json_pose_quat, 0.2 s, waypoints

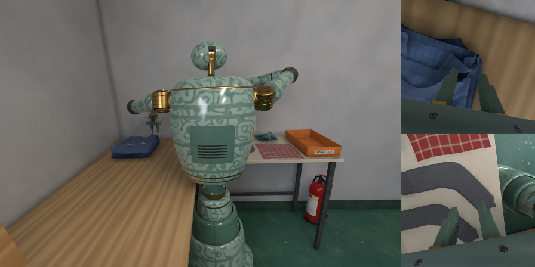R 408 -207 1057, -11 -8 -99, -99 -4 11, 30. L 597 477 909, 24 9 -97, 5 -100 -7, 32. Base. Camera -867 -11 1357, 95 7 -31, 6 -100 -4
{"right": {"position": [0.408, -0.207, 1.057], "rotation": [0.066, 0.720, -0.691, -0.014], "gripper": 0.030}, "left": {"position": [0.597, 0.477, 0.909], "rotation": [0.040, -0.991, -0.022, -0.123], "gripper": 0.032}, "base": [0.000, 0.000, 0.000]}

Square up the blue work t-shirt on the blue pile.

{"left": {"position": [0.592, 0.477, 0.908], "rotation": [0.037, -0.992, -0.020, -0.119]}}
